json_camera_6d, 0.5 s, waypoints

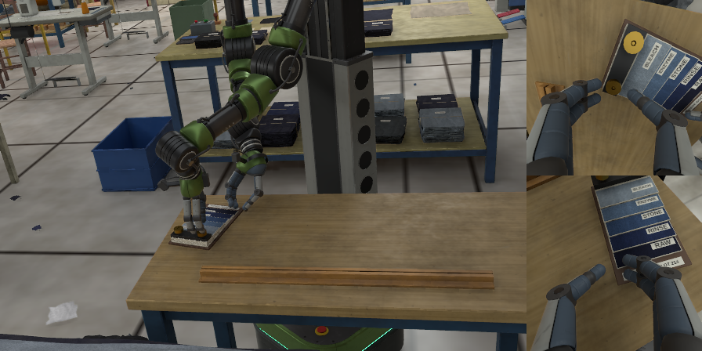R -64 78 1650, -28 95 -13, -82 -17 55, 24, tips 0 -21 145, 12 20 147, -12 20 146. L -160 119 1508, 12 91 40, 13 -42 90, 36, tips 0 27 145, 12 -26 147, -12 -26 146. Base. Camera 1670, -12 -89 -44
{"right": {"position": [-0.064, 0.078, 1.650], "rotation": [-0.505, -0.261, -0.823, -0.815, -0.168, 0.554], "gripper": 0.024, "thumb": [0.000, -0.021, 0.145], "index": [0.012, 0.020, 0.147], "middle": [-0.012, 0.020, 0.146]}, "left": {"position": [-0.160, 0.119, 1.508], "rotation": [-0.985, 0.054, 0.163, 0.126, -0.416, 0.901], "gripper": 0.036, "thumb": [0.000, 0.027, 0.145], "index": [0.012, -0.026, 0.147], "middle": [-0.012, -0.026, 0.146]}, "base": [0.000, 0.000, 0.000]}

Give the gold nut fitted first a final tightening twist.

{"right": {"position": [-0.063, 0.082, 1.655], "rotation": [-0.509, -0.253, -0.823, -0.815, -0.166, 0.555], "gripper": 0.028, "thumb": [0.000, -0.021, 0.145], "index": [0.012, 0.020, 0.147], "middle": [-0.012, 0.028, 0.149]}, "left": {"position": [-0.159, 0.119, 1.507], "rotation": [-0.364, -0.367, 0.856, 0.926, -0.240, 0.291], "gripper": 0.036, "thumb": [0.000, 0.028, 0.145], "index": [0.012, -0.026, 0.147], "middle": [-0.012, -0.026, 0.146]}, "base": [0.000, 0.000, 0.000]}
